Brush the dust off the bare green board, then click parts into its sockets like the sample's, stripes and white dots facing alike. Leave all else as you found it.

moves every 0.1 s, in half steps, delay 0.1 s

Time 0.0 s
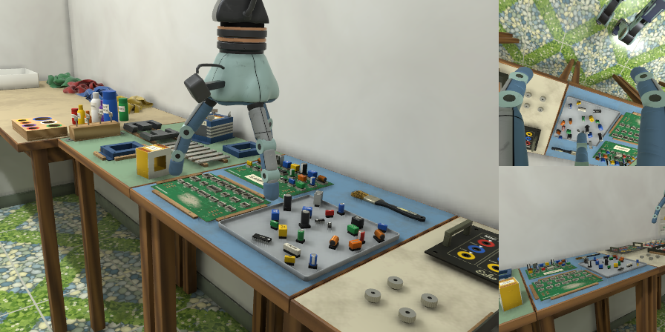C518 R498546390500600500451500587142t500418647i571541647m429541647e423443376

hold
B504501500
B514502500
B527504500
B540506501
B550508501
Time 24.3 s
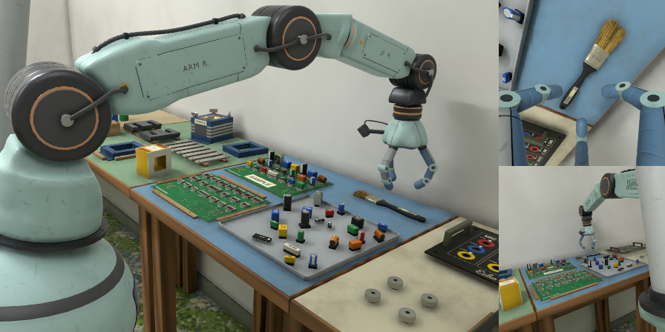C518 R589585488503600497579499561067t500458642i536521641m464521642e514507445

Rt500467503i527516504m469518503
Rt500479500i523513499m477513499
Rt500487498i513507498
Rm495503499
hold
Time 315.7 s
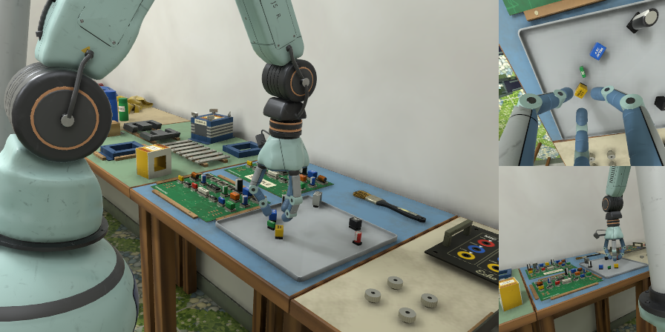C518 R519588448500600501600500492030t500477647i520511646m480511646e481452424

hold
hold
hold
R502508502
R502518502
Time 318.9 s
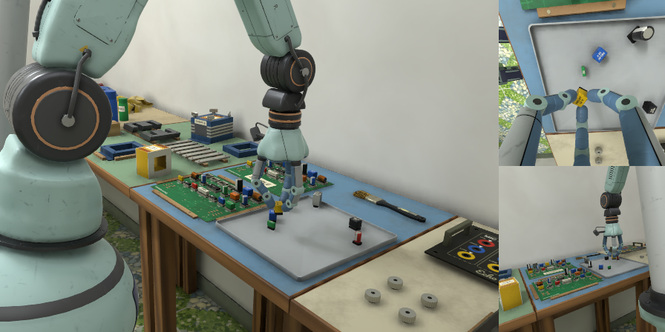C518 R517582452501600500598499517018t500484646i515509646m485509646e475449423

R486496537500436502500
R485500539500434500500
R484500537498434500500
R484500537498434502500
R487500539500434502500
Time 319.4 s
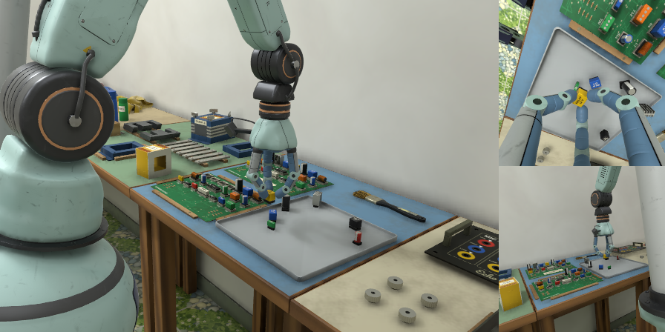C518 R513581462500600499570501571018t500484646i515509646m485509646e474450427

R485500539500434500500
R484500537500434500500
R484500537500434500500
R484500537500434500500
R484500537500436500500
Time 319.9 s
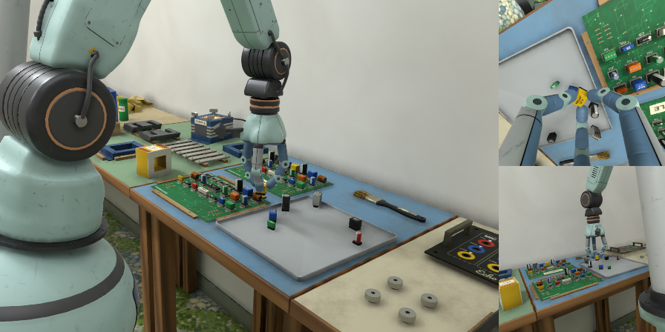C518 R509581472501600499515501599018t500484646i515509646m485509646e473451431

R485500539500436500500
R484500537500434500500
R484500537500434500500
R484500537500434500500
R484500537500434500500
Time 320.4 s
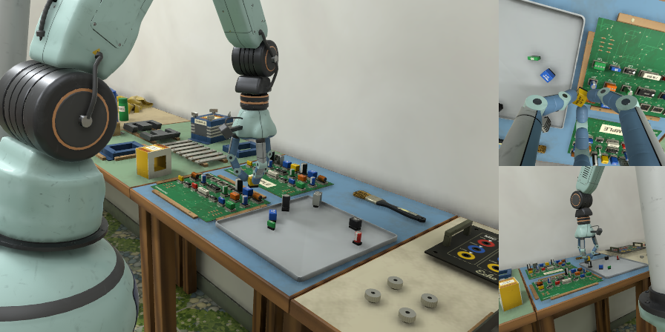C518 R504581483502600499454502589018t500484646i515509646m485509646e472453436

R484500537500436500500
R485500539500434500500
R486500537500434500500
R486500537502434500500
R484500537502434500500
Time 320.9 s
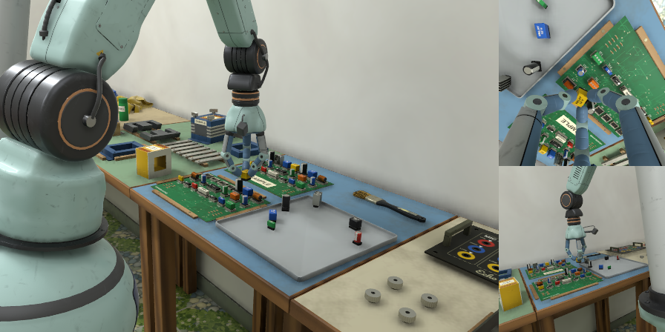C518 R500581493503600501411502545018t500484646i515509646m485509646e471455441

R484500537500434500500
R484500537500436500500
R484500537500434500500
R484500537502434500500
R484500537502434500500
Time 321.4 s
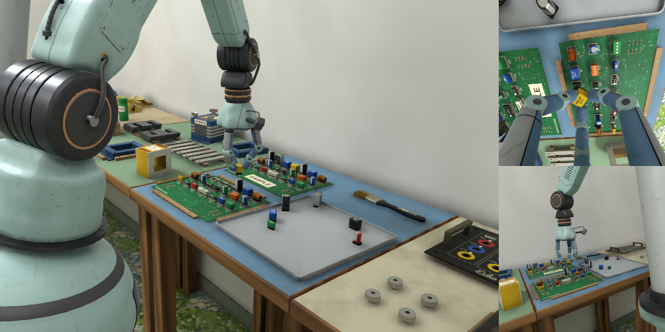C518 R496581503502600502401503484018t500484646i515509646m485509646e470457446

R486502535500438498500i491494496m510493494
R488508533500444500500
R488516526502452500500
R493522519502466500500
R496528511500480500500
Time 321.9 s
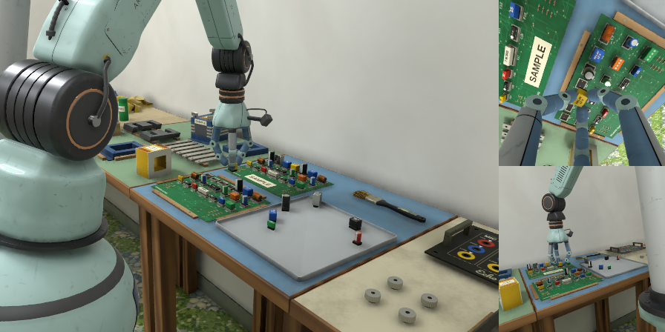C518 R492584511502600504420504440018t500484646i515508646m485509646e470461451

R499530504
R500520500
hold
hold
hold
R498508498500502498500
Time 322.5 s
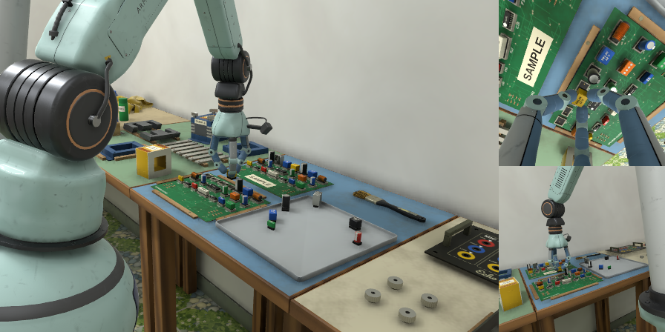C518 R492588512502600504422504438018t500484646i515508646m485509646e471463453

R495516497499502494500
R495520497t500509496m509492495
R498522498
R502516500
R502508500
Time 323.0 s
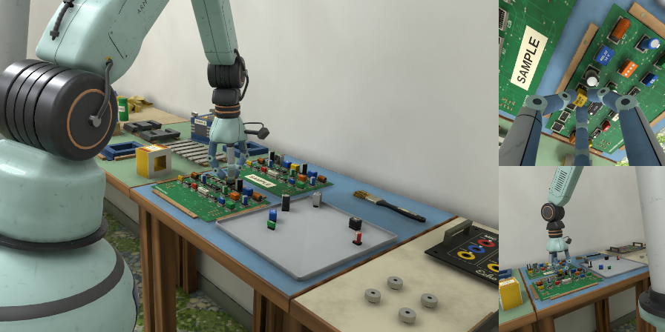C518 R492593511504600503421505438018t500483646i515508646m485508646e471465456

R500506500
R500506500
R500504500
hold
hold
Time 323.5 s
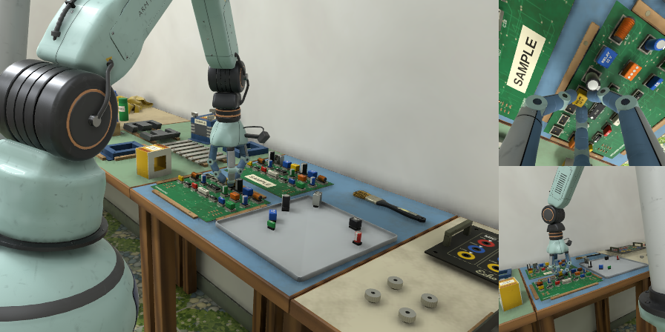C518 R492594511504600503421505438018t500483646i515508646m485508646e471466456

Rt500507497i493495497m507495496
Rt500502499i498498499m502498499
Rt500499500i501501500m499500500
Rt500497500i503502500m497501500
Rt500496500i504502500m496502500
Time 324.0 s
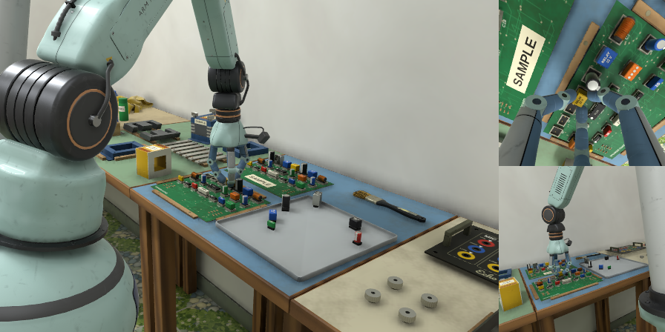C518 R492594511504600503421505438021t500482647i516509647m484509646e471466456

hold
Rt500497500i502501500m498501500
Rm499501500
hold
R500498500
hold
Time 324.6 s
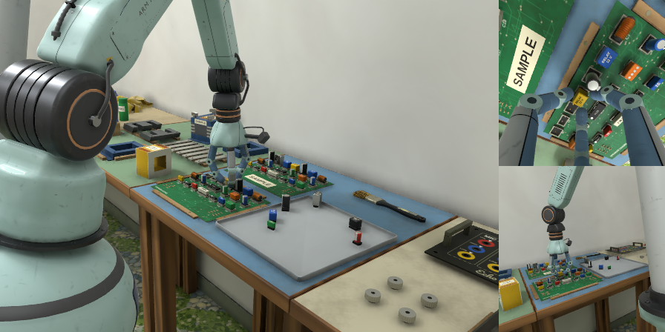C518 R492594511504600503421505438029t500477647i519511646m480511646e471466456

R500492500
R500484500
R500480500498500500500
R500482500t500505500i496498500m504498500
R500488502
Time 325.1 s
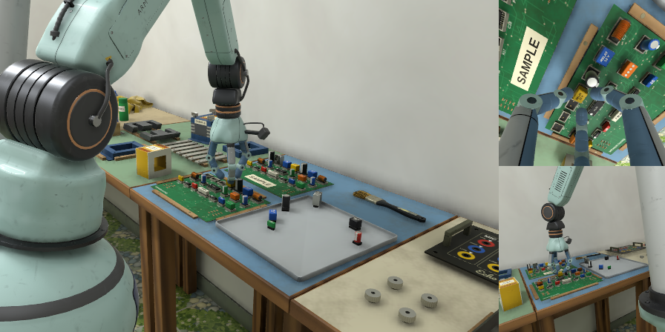C518 R492591511504600503421505438029t500477647i519511646m480511646e471464454

R500494502498500502500t500505500i496498500m504498500
R502498502499500504500t500505500i496498500m504498500
R504500501499500504500t500505500i496498500m504498500
R504500501497498505500t500505500i496498500m504498500
R502500502t500505500i496498500m504498500
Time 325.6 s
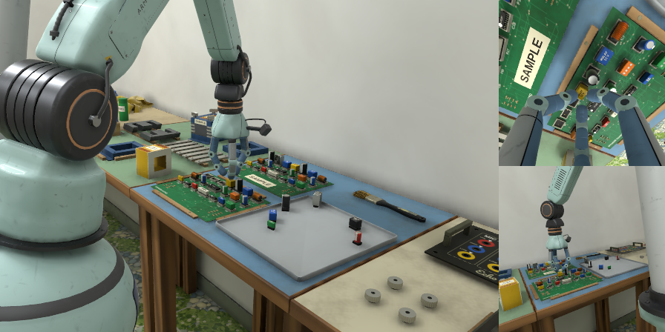C518 R492589512501600501422502438014t500486647i514508647m486508647e471465455

R500504502t500505500i496497500m504498500
R500510500t500505500i496497500m504497500
R500512500t500505500i495497500m504497500
R500514500t500505500i495498500m505497500
R500516500i495497500m505497500
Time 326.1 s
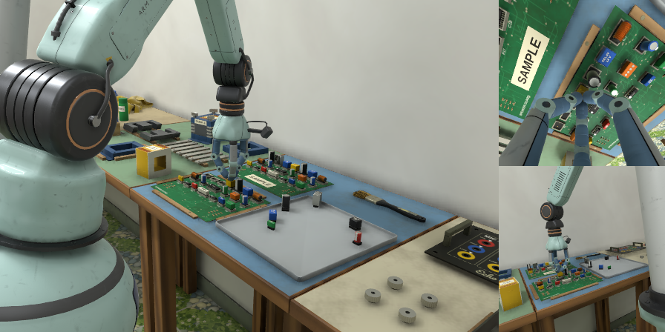C518 R492591512500600500422501438001t500493647i508504647m491505647e472466456

R500522500t500508496i491495495m508495495
R500528500t500510495i490495495m509495495
R500534500t500511494i489494494m511495494
R500536500t500511494i488493493m512494493
R500538500t500512494i487493493m513493493
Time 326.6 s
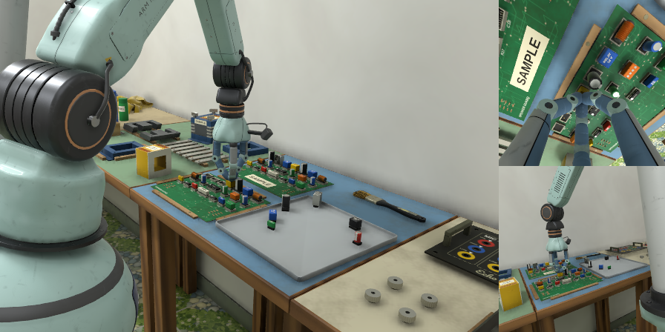C518 R493592512501600501422501438000t500494647i506503646m493503646e472466456

Rt500513493i486492492m513492492
R498538498t500513493m514491492
Rt500514492i485491491m515491491
Rt500515492i484490490m516490490
R498536498
R498522498t500510494i489493493m511493493
R500504498t500499498i499499499m502499499
R499480496498502502500t500493500i506503501m495503501
R504458489500508500500t500493500i506503501m495503501
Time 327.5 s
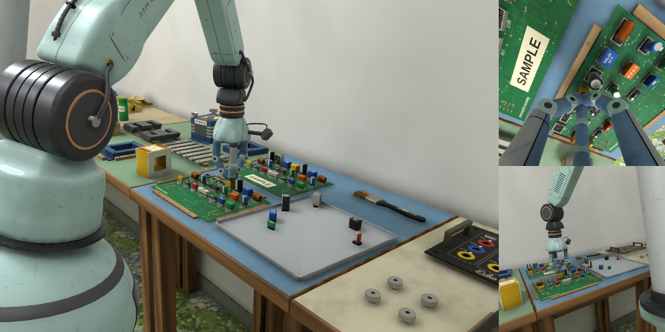C518 R493592512500600500422501438000t500492647i506504646m493504646e472465455

R516456467500526500500t500487500i512507501m489507501
R528470442500544500500
R538484426500556500500
R542494415500564500500
R544498415498568500500
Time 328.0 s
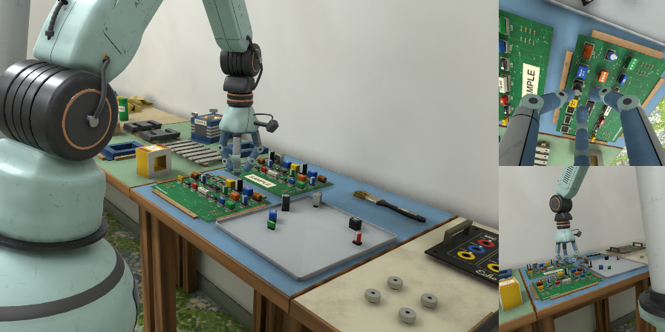C518 R499583498500600501405501470026t500479646i518511647m482511647e473457444

R545500413498570500500m499500500
R543502413500568500500
R541504413500566500500
R539512420498560500500
R534520431498552500500
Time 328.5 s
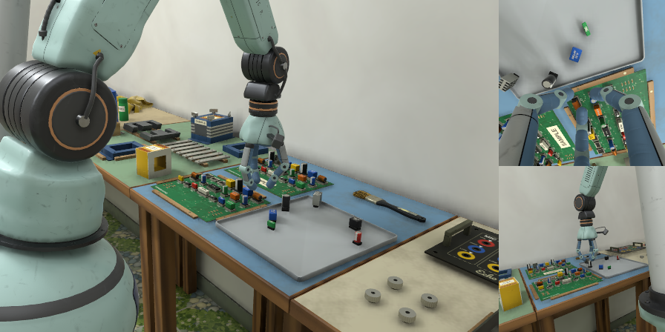C518 R512584475500600501406500533027t500478646i519511647m481511647e477454433

R523528455498534500500
R510530478498518500500
R505518493500508498500
R502506498
hold
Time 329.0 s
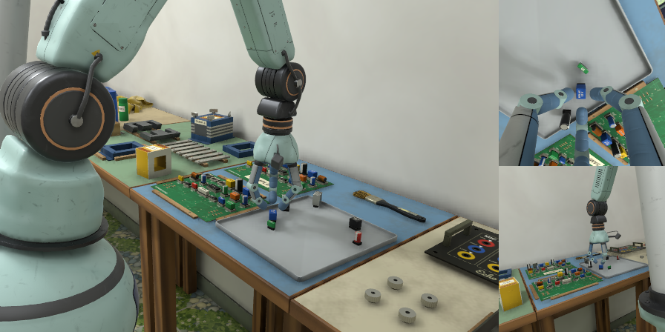C518 R516590466500600501416500554028t500478646i519511647m481511647e481456433

R500500500
hold
R500508500
R502518500
R502522500
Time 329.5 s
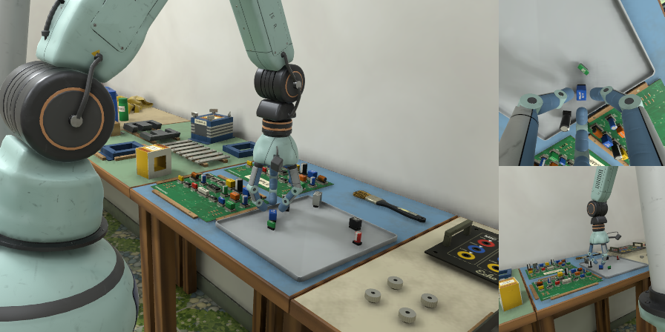C518 R516592466500600501416500554028t500478646i519511647m481511647e482457434

R500520502
hold
R500504500
hold
Rt500504500i496497500m505497500
hold
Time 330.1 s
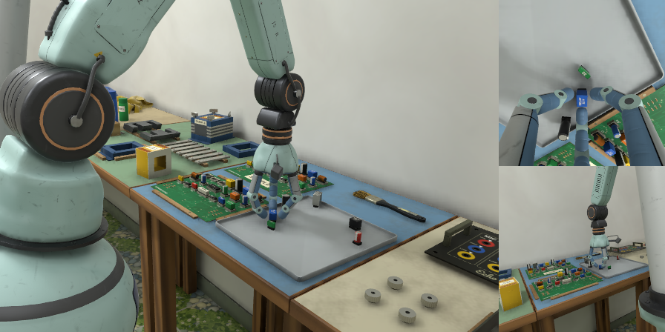C518 R516595466500600501416500554026t500479646i518511647m482510647e483458435

Rt500504500i496497500
Rt500504500i495498500m505497500
Rt500505500i495498500m505497500
Rt500502499i497498498m503498498
Rt500504497i493496495m507496495
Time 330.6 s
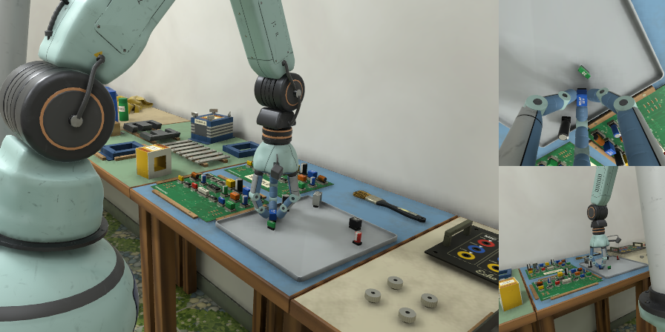C518 R516594466500600501416500554017t500483647i514508648m486508648e483458435

Rt500507496i490494494m510494494
hold
Rm509495495
hold
Rt500507497i491494495m509495495
hold
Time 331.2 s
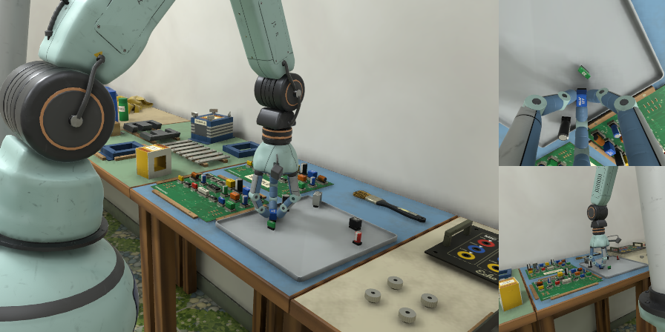C518 R516595466500600501416500554015t500484646i514508646m487507646e483458435

Ri490494495
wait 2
R500498500
R500490500
R500478500
R497464507500496500500
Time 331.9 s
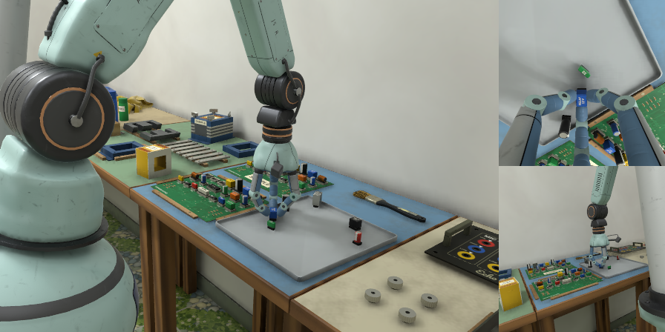C518 R516592466500600501416500554015t500483646i514507646m487507646e482457434

R489450518500492500500
R478452538500486500500
R466464563498476500500
R457480581498470500500
R455492587500468500500
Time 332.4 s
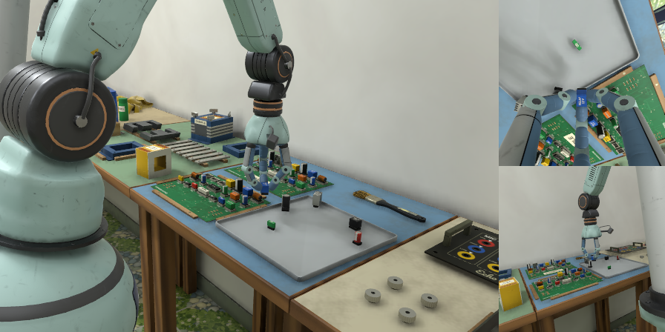C518 R509582479501600500408501538015t500483646i514507646m487507646e475453435

R453498588500466500500
R453500590500466498500
R453500590500466498500
R451500590500466500500
R454506583500468500500t500508496i491493495
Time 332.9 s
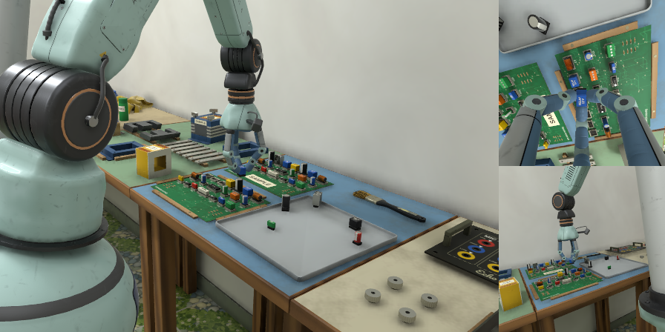C518 R496581503502600499400502507015t500483646i514507646m487507646e470458447

R457512579502470500500
R465522565502474500500
R476536545500482500500
R486542527500490500500
R494538511
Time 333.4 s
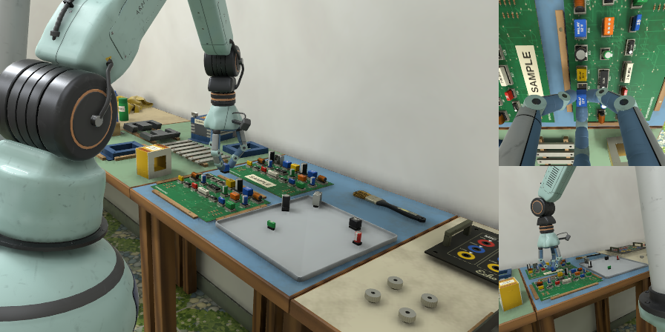C518 R487589519503600499401503486015t500484646i514507646m487507646e469467459

R498524502
hold
R502502500502500500500
hold
R500500500
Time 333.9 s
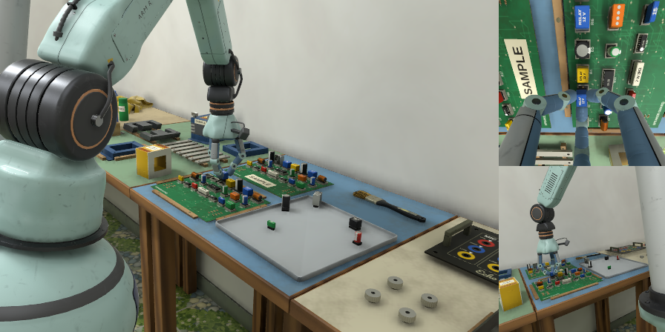C518 R487592519503600500401503486015t500484646i514507646m487507646e469468460

R498502498500500502500
R498506498501500504500
R500508498
R500506498
R500506498
